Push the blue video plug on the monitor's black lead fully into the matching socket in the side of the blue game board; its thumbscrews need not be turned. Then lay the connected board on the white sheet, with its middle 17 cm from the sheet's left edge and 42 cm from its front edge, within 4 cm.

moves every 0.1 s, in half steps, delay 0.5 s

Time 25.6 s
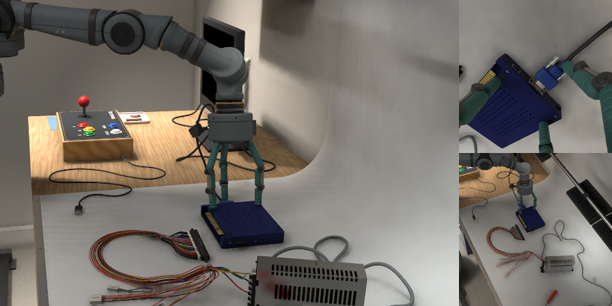C518 R506633567507597478474523594100e446545588

Re494524500
R496534494500500502486
R496534494498500502500
hold
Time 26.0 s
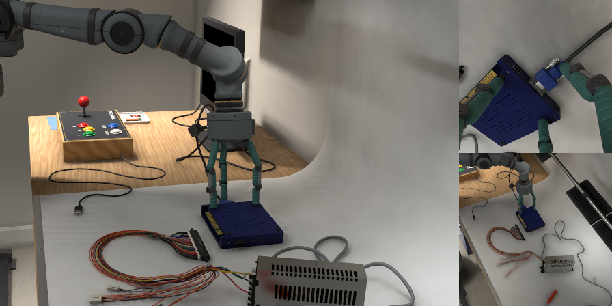C518 R506632567507597476474525593093e445545590

R496534492498500500500
hold
hold
hold
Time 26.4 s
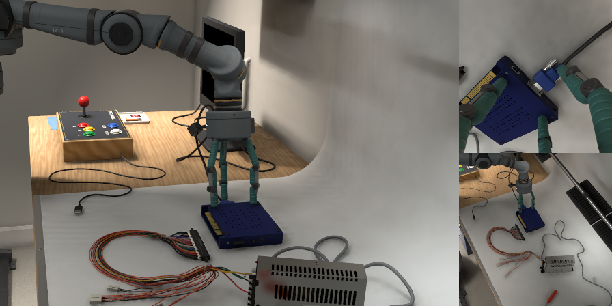C518 R506632568507597475474526593087e444545591

R495536490500502502500
R495536490500502502504
hold
hold
